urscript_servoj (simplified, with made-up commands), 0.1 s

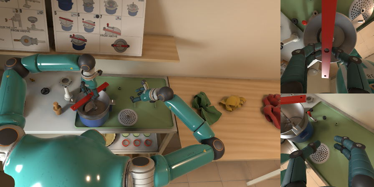R joints 60 75 -40 118 -88 54 -94, 481 -147 173, 36 60 -72, 85 -52 -1, 35, tips 0 -26 146, 12 25 146, -12 26 147. L joints 97 49 -61 109 -81 100 -38, 403 76 193, -1 0 -100, -50 -87 0, 20, tips 0 18 145, 12 -20 146, -12 -20 146. Torso joints 474. Base. Camera -162 -180 1033, 61 1 -79, 18 -98 13
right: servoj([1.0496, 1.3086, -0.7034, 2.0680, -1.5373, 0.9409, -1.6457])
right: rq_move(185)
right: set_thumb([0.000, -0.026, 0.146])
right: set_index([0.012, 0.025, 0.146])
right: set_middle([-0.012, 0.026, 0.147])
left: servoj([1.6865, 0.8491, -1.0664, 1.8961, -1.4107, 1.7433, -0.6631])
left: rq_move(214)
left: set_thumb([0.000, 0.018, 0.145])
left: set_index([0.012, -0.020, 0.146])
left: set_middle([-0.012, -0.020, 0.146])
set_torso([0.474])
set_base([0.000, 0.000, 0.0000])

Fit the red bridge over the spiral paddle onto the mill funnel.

right: servoj([1.0620, 1.2964, -0.7081, 2.0946, -1.5659, 0.9395, -1.5967])
right: rq_move(188)
right: set_thumb([0.000, -0.024, 0.146])
right: set_index([0.012, 0.024, 0.146])
left: servoj([1.6763, 0.8763, -1.0564, 1.9194, -1.4046, 1.7460, -0.7023])
left: rq_move(244)
left: set_thumb([0.000, -0.001, 0.136])
left: set_index([0.012, -0.004, 0.140])
left: set_middle([-0.012, -0.004, 0.140])
set_base([0.000, 0.000, -0.0002])
